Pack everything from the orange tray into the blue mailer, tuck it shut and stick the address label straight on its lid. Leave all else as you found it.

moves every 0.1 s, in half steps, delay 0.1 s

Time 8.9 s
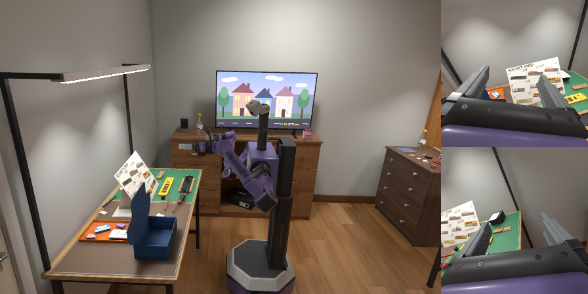C519 R470665787401507491492518598094e522722734 L453616586403507522523530592094e558662530

hold
R500496500 L500496500
R500486500e500488500 L500486500e500488500
R500472500e500472500 L500472500e500472500
R500458500e500458500 L500458500e500458500
R502446500e498450504 L502446500e498448500
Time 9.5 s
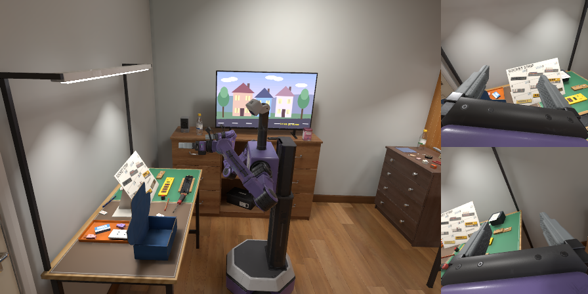C519 R470661787401507491493518598094e522718735 L453613586403507522523530592094e558658530

R500440500e498448506 L502440500e496446500
R500440500e498446506 L500440500e496444500
R500446500e500448502 L500444500e498446500
R500448500e500448500 L500450500e500448500
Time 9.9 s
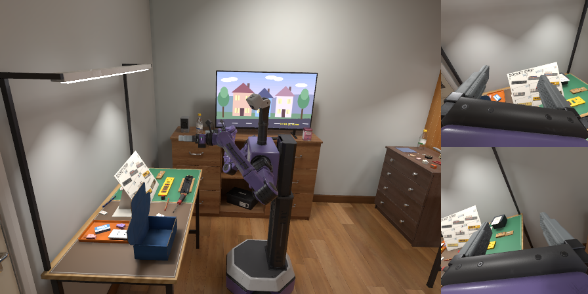C519 R470651787401507491493518598094e522708736 L453603586403507522523530592094e557648530

R500450500e500448498 L500450500e502450500
R500450500e500448498 L500450500e500448500
R500450500e500448498 L500450500e500448500
R500448500e500448500 L500448500e500448500
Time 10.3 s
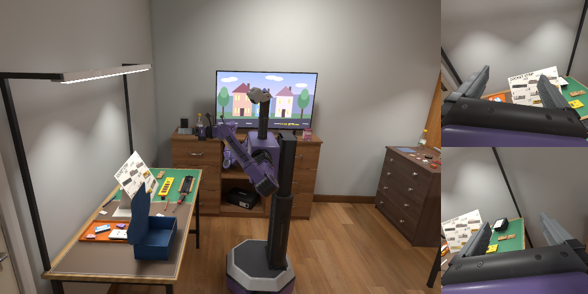C519 R470642787401507491493518598094e522699736 L453594586403507522523530592094e557639530

R500448500e500448500 L500448500e500448500
R500450500e500450498 L500450500e500448500
R500450500e500450500 L500450500e500450500
R500452500e500450498 L500450500e500452500
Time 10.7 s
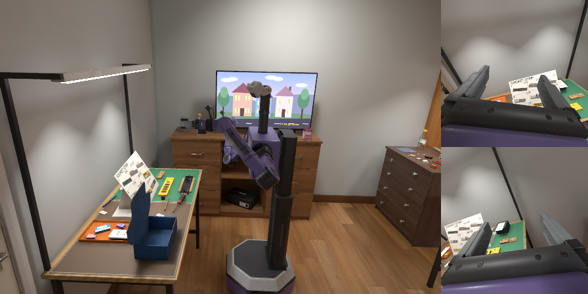C519 R470633787401507491493518598094e522690736 L453585586403507522523530592094e557630530

R500458500e502452494 L500458500e502454500
R500470500e504462490 L502470500e506464500
Re504478492 L502486500
hold
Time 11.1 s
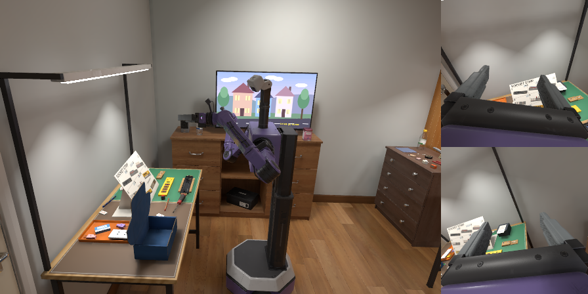C519 R470626787401507491492518598094e522683734 L453578586403507522523530592094e558623530

hold
L498498500
hold
hold
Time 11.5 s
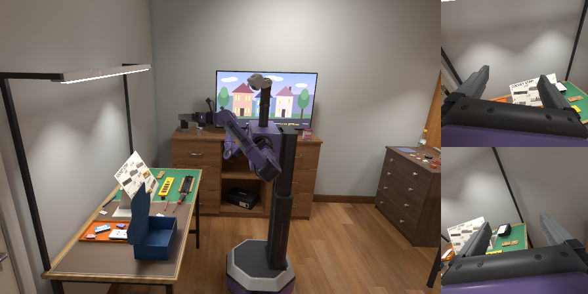C519 R470626787401507491492518598094e523683734 L453578586403507522523530592094e558623530

R502498500
R502496502498500500500
R502494506496502502500
R505488512490504502500
R509482518486508505500
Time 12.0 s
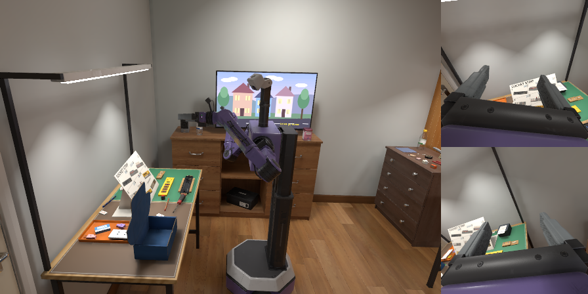C519 R470625788401507491493519598094e522682735 L453578586403507522523530592094e558623530

R513476521480510507500
R515472527472512509500
R520466533466514510500e464468496
R524462539461516512500e458460496
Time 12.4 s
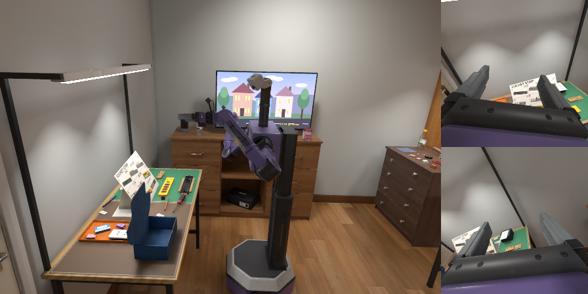C519 R473621792400501497498532595094e517678734 L453578586403507522523530592094e558623530

R530460543455518514500e454454496
R534460546447518518500e454450496
R538460548441516521500e452442496
R542460550433514525500e450434496
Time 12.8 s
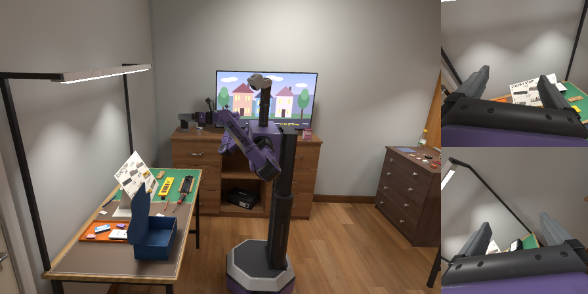C519 R478614800401493509503558581094e509670734 L453578586403507522523530592094e558623530

R544464552427514527500e450424494
R548468552421512532500e452418494
R550472550416508536500e454408494
R550480548410504540500e458400494
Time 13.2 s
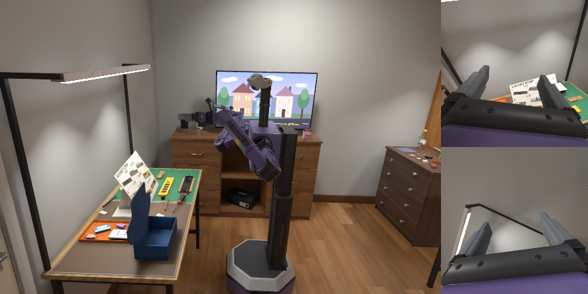C519 R486608809404482522494588547094e500655733 L453577586403507522523530592094e558623530

R548486546404500544500e462392492
R544492540398494547500e468386491
R538498532394488551500e475380489
R529504525390482555500e483374489
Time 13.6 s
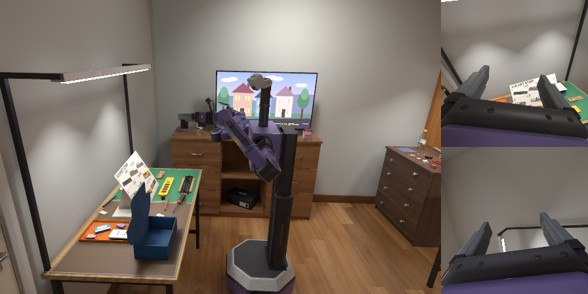C519 R495605817410473534468594490094e494636732 L453578586403507522523530592094e558623530

R521508517389476557500e496368490
R513516511391472557500e506364492
R502526508396472553500e518358493
R490544506404478542500e532362497
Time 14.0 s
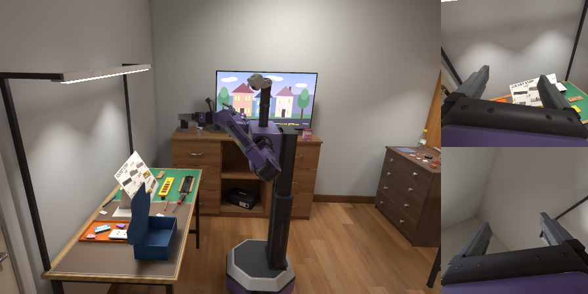C519 R498608820415468542447550431094e495612731 L453578586403507522523530592094e558623530

R476568505417484526500e544364506
R456598496434488505500e557370515
R433622477451488484500e571374527
R407634446470482467500e584380532
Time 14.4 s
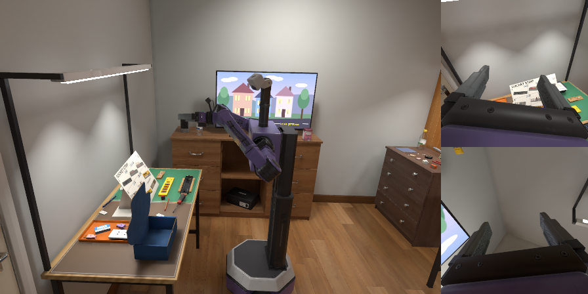C519 R493621820415477547451503413094e504588733 L453578586403507522523530592094e558623530

R382626405490470456500e596388538
R357602358506454456500e604398541
R344564319515442467500e608414545
R343522301509442486500e596436548
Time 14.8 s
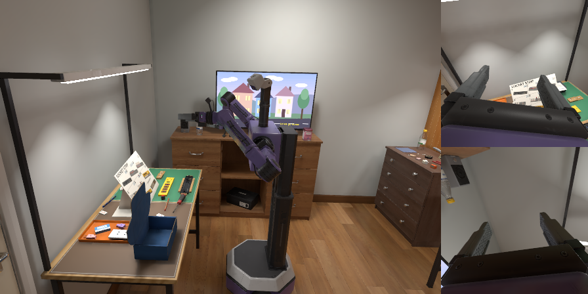C519 R471642802405501531469507405094e521570740 L453577587403507522523530592094e558623530

R353490309492456504500e574464549
R368472334465476518500e544488548
R388470369433494525500e516510549
R406474404403510528500
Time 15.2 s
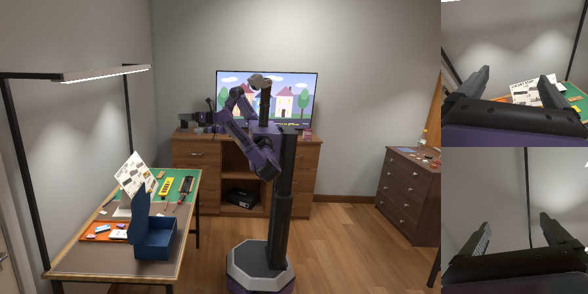C519 R446640770400498508492497400094e531566749 L453578586403507522523530592094e558623530

R425484433383524529500
R444494455371532528500e480538551
R460504468367538526500e480540547
R475512475367540524500e482540545
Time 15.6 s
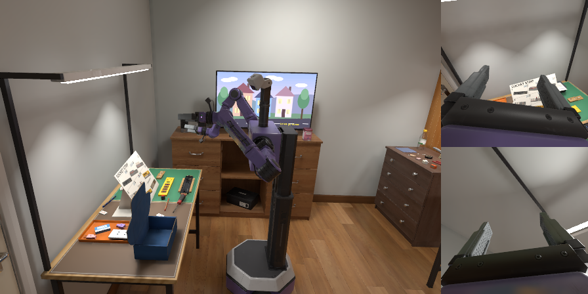C519 R432637757404491526487432428094e528572757 L453577586403507522523530592094e558623530

R489518474369542520500e486540543
R499520472375542518500e492538542
R507522468381544515500e494536538
R514520461386544513500e498534538
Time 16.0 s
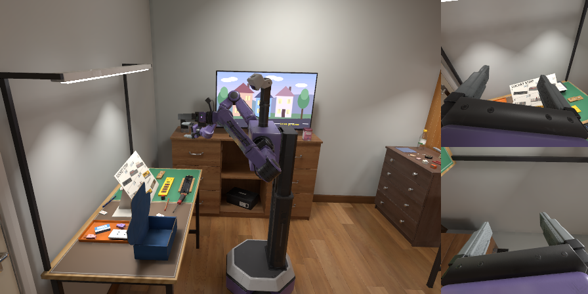C519 R430639753413507549488401494094e526577763 L453577586403507522523530592094e558623530

R520518457392542509500e500532536
R524514453398540507500e504530534
R526510453406540502500
R528504451412538500500
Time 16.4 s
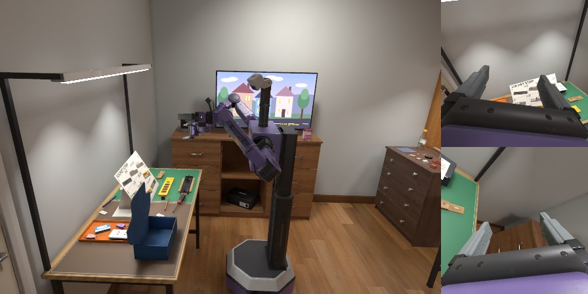C519 R434643745427542554504424565094e526584770 L453578586403507522523530592094e558623530

R530498451420534498500
R530492451428530497500
R528488455436528495500
R526486459444526495500
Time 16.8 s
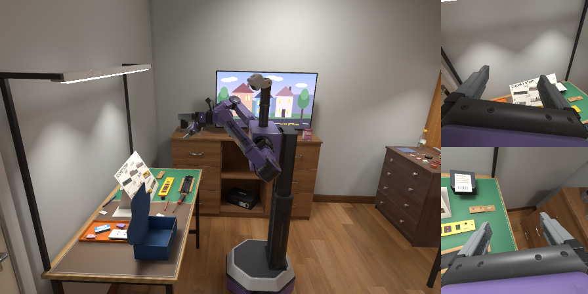C519 R439642736438567541521463591094e527589775 L453578586403507522523530592094e558623530

R524484463452522494500
R523484467458518494500
R519484473466514496500
R515488479474510495500
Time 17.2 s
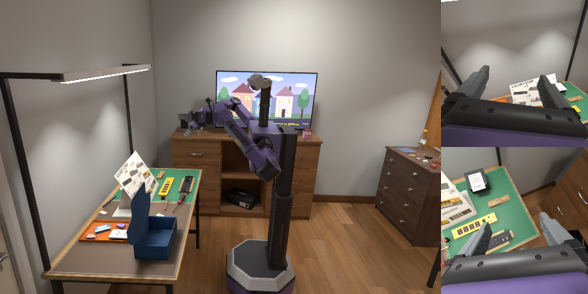C519 R443639729445579527533490594094e528591778 L453578586403507522523530592094e558623530

R511492485482508497500
R506494492490504496500
hold
R500498498498500500500
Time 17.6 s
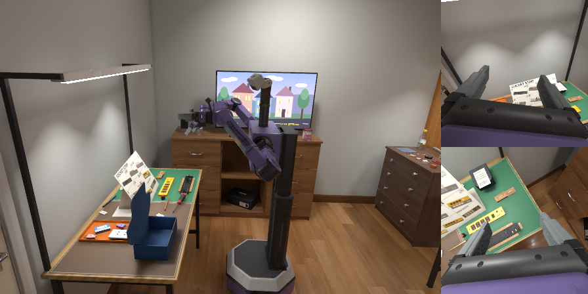C519 R445638727448583521537499593094e529592778 L453577586403507522523530592094e558623530

R500500500
hold
hold
hold
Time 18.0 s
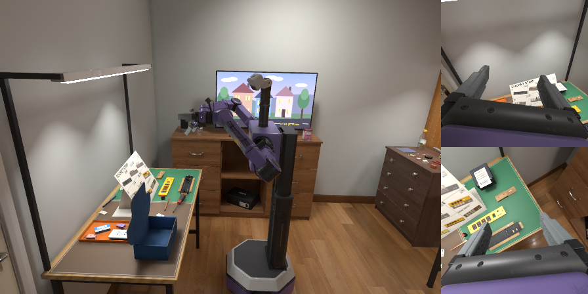C519 R445638727448583520537500593094e529592778 L453577586403507522523530592094e558623530

B500500504
B501500510
B502500517
B502500524
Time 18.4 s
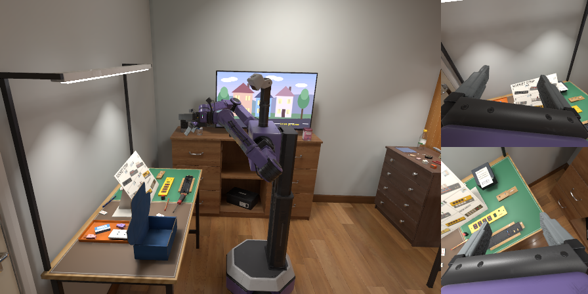C519 R443638723447583519534500594094e526592777 L455577583402507520521530593094e561623529

R500500496 B503500531
L502500498 B503500537
B504500542
R500500498 B504500548
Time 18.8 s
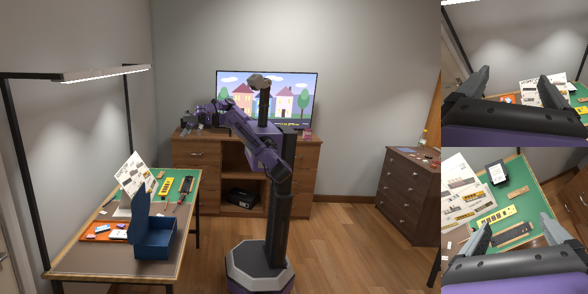C519 R436638708446583513524500597094e513592770 L462578570401507509511530595094e574623528

B505500554
B506500559
L502500498 B506500564
B506500569
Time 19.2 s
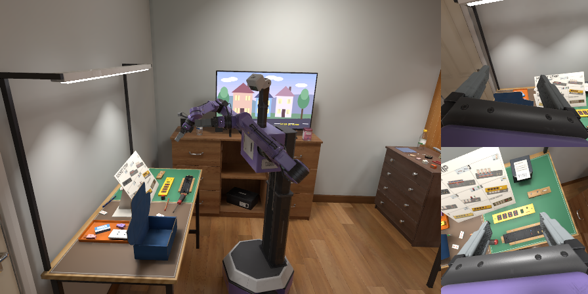C519 R428638682444583504507500600094e493592757 L478578551401507492495530595094e595623528

B507500573
R502498498 B508500576
B508500579
L500500498 B507501582
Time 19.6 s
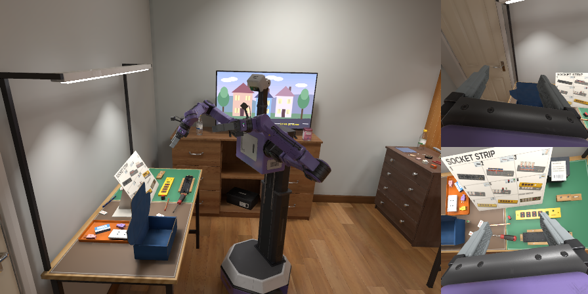C519 R425638647445583491485500599094e472592734 L503577530405507470474530592094e622623534

B508501584
B508501585
B508501586
B508501587
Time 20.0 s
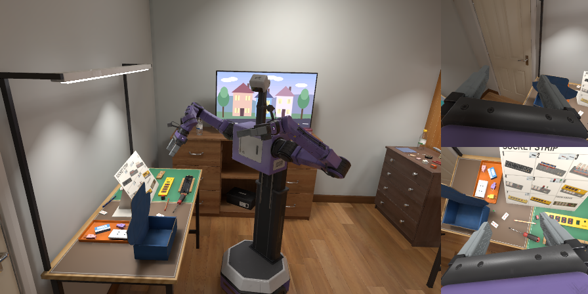C519 R430638613448583480464500593094e458592712 L531577516413507450454530584094e643623544

B508501588
R500500500 B508501587
B508501585
B508501583
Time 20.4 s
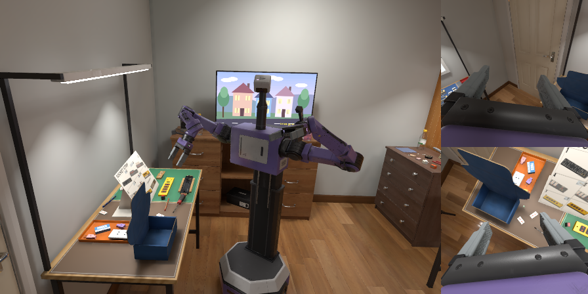C519 R447638571456583466439500579094e445592670 L571577507431507428432530567094e673623569

B508501581
B507501579
B507501576
B507501572
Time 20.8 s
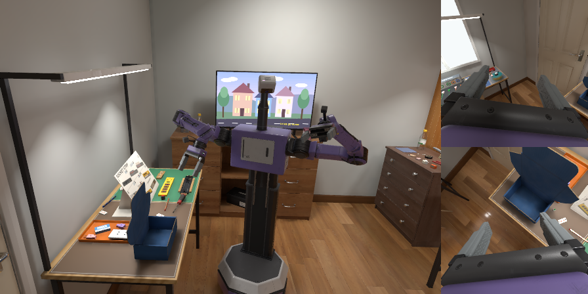C519 R469638541465583456422500562094e444592637 L605578508450507414419530549094e690623593

B507501567
L498500500 B506501563
R498500502 B505501558
B504501553
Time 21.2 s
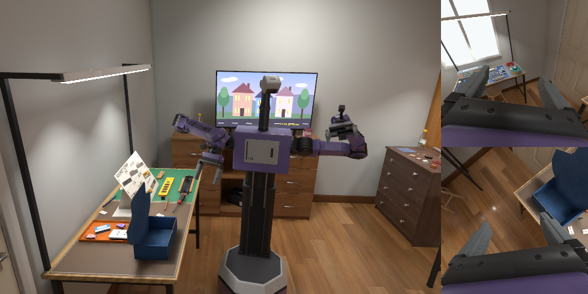C519 R492638522474583450411500546094e449592611 L632578515468507406411530533094e699623614

R498498502 B504501548
B504500542
R498500500 L498500500 B503500536
B503500529
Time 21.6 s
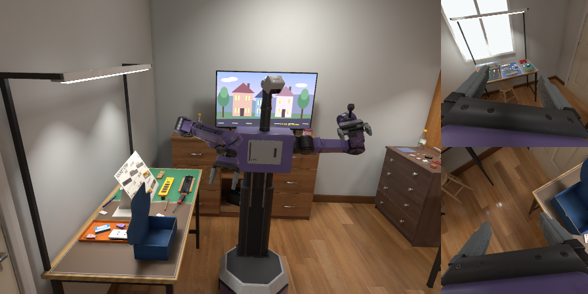C519 R509638511481583447406500535094e455592594 L649578523480507402407530521094e702623629

B502500524
L498498500 B501500517
R496500502 L496498498 B501500510
B501500502
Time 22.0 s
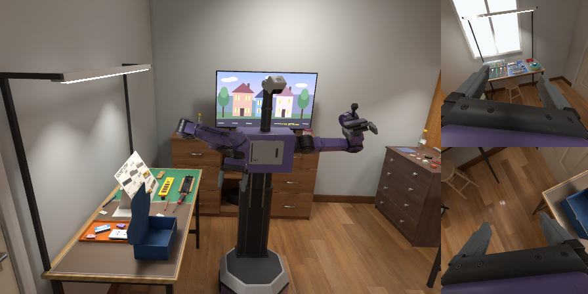C519 R516638508483583446404500530094e458592588 L655577527485507401406530516094e703623636

L498500498 B504500494
B509500485
B516500474
L498502494 B522500463
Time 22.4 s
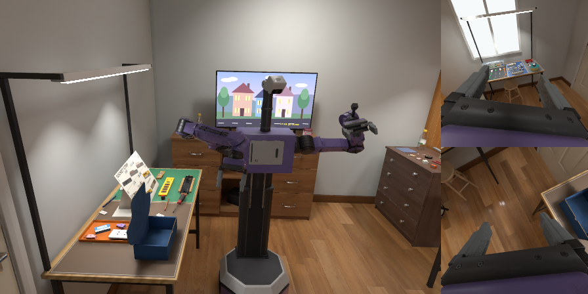C519 R511637507482583447406500533094e456592588 L651577521482507402407530519094e703623627

R498502494 L496502492 B527499454
R496502496 B532499445
L494500496 B537498438
B541497432
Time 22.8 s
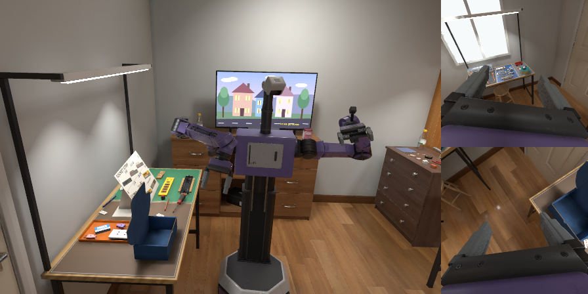C519 R490637503474583450411500546094e448592592 L630577496468507406411530533094e698623594

R496502500 B544497426
B547497424
B550496420
B551496416
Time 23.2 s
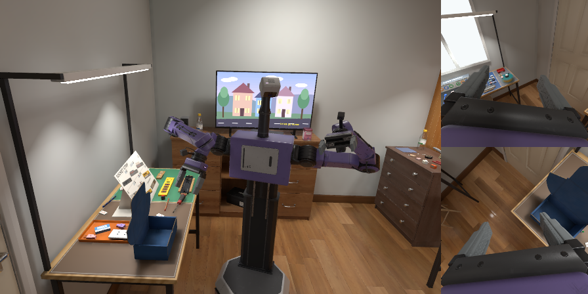C519 R459638505464583457424500565094e437592601 L594578466447507415420530552094e681623547

B552495415
B552495417
B551495419
B550496423
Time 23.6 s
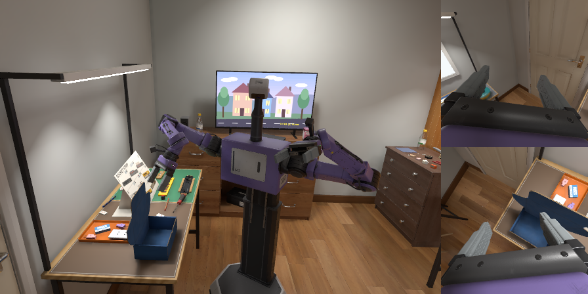C519 R424638514454583468442500582094e427592613 L545578443428507431436530570094e651623500

B548496426
B545496430
B541497435
R500498502 B537497443
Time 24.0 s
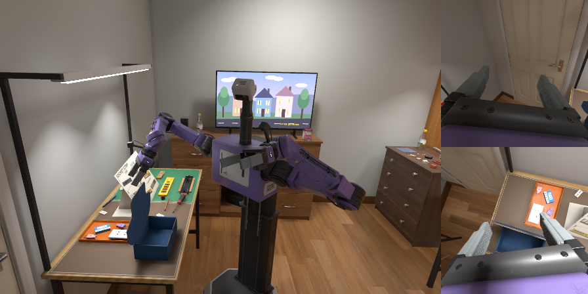C519 R397638529448583478461500592094e422592625 L500578433415507448452530582094e616623467

B532497450
B527498458
R504498500 L506498502 B521498469
B516499477
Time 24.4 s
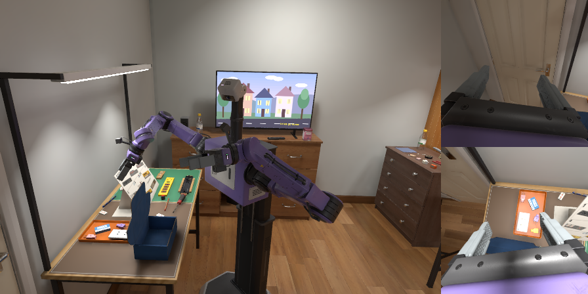C519 R382638540446583485474500596094e419592632 L472578433409507460463530588094e591623450

B510499484
R504498500 L508498502
R504498500
L506498502
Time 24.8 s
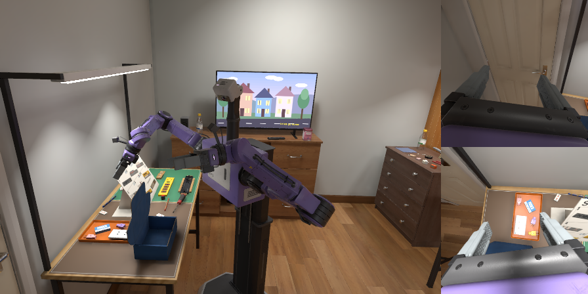C519 R380638542446583486476500597094e419592633 L467578432408507462465530589094e586623447

hold
hold
hold
hold
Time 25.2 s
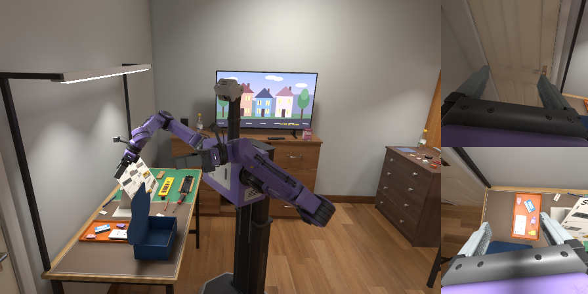C519 R380638543446583487476500597094e419592633 L467578433408507462466530589094e586623447

hold
hold
hold
hold
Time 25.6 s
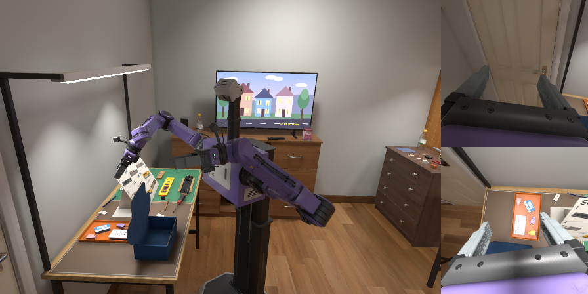C519 R380638543445583487476500597094e419592634 L467577433408507462466530589094e586623447

R498528500502504496500
R496560500502506490494
R496596500503510484500
R494618498503512478497
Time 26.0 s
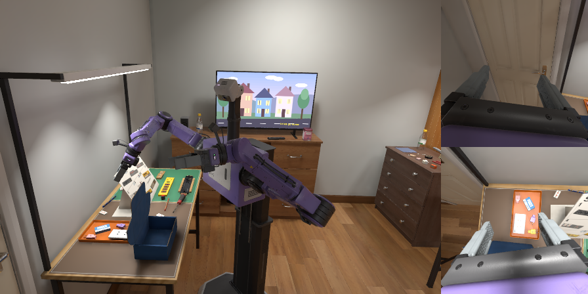C519 R380646543449585489480500598088e417594632 L467577433408507462466530589094e586623447

R494632500505514476500
R492634500503516476496
R494634500503516476500
R494634498503514476500
